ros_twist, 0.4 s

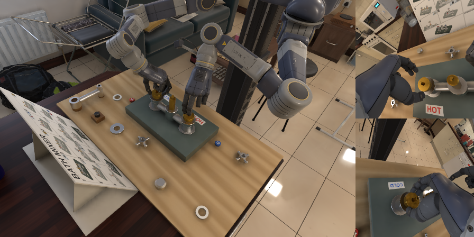R 468 -85 132, 0 2 -100, -77 64 1, 34, tips 15 22 124, 24 71 125, 7 72 125, -10 43 56, -22 42 51. L 466 83 174, 3 1 -100, -91 -42 -3, 50, tips 15 -14 125, 24 -79 126, 7 -79 126, -10 -40 66, -22 -40 59. Base. Camera 938 414 713, -53 -43 -73, -68 73 7

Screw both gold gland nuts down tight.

right_twist: {linear: {x: 0.000, y: 0.001, z: 0.000}, angular: {x: 0.00, y: 0.00, z: 0.00}}
right_gripper: {position: 0.020}
right_thumb: {thumb_x: 0.000, thumb_y: 0.000, thumb_z: 0.000}
right_index: {index_x: 0.000, index_y: 0.000, index_z: 0.000}
right_middle: {middle_x: 0.000, middle_y: 0.000, middle_z: 0.000}
right_ring: {ring_x: 0.000, ring_y: 0.000, ring_z: 0.000}
right_little: {little_x: 0.000, little_y: 0.000, little_z: 0.000}
left_twist: {linear: {x: -0.001, y: 0.005, z: -0.032}, angular: {x: -0.01, y: 0.02, z: 0.01}}
left_gripper: {position: 0.050}
left_thumb: {thumb_x: 0.000, thumb_y: 0.000, thumb_z: 0.000}
left_index: {index_x: 0.000, index_y: 0.000, index_z: 0.000}
left_middle: {middle_x: 0.000, middle_y: 0.000, middle_z: 0.000}
left_ring: {ring_x: 0.000, ring_y: 0.000, ring_z: 0.000}
left_little: {little_x: 0.000, little_y: 0.000, little_z: 0.000}
cmd_vel: {linear: {x: 0.000, y: 0.000}, angular: {z: 0.000}}
